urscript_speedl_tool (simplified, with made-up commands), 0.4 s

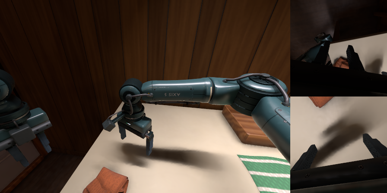R -36 351 298, 1 100 -1, -81 1 58, 110. L -305 297 213, 1 100 0, 58 0 82, 40. Base. Camera 1210, 0 47 88, 100 0 0

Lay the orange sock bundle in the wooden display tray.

right: speedl(in_tool([0.029, 0.000, -0.001, 0.00, 0.00, -0.01]), a=5)
right: rq_move(0)
left: speedl(in_tool([0.000, 0.000, -0.003, 0.00, 0.00, 0.00]), a=5)
left: rq_move(161)
set_base([0.000, 0.000, 0.000])
